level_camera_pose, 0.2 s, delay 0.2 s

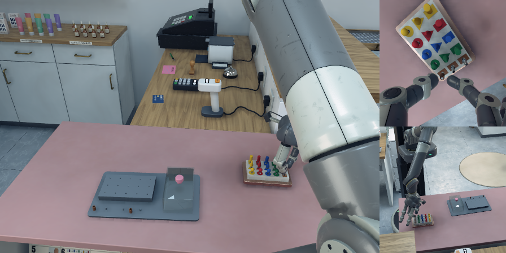R 311 623 740, 0 100 0, 71 0 71, 14, tips 0 -20 175, 30 119 162, 0 17 178, -30 119 162. Base. Camera 697, 1 55 84, 100 -1 0
R578656435500600500571500571014t500500500i500500500m500500500r500500500 B500500500

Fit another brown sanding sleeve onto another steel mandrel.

R568646433500600500562500578015t500499500i500505496r500506495
